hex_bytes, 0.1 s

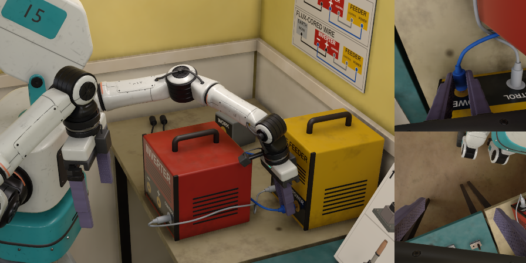R -201 737 1094, 6 99 9, 16 -10 98, 128. L 242 1013 1462, 23 97 8, -36 0 93, 21. Base. Camera 1066, 0 47 88, 100 0 0

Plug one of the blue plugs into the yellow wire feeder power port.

8008008008008008000007E2804807800800800FF1800800800
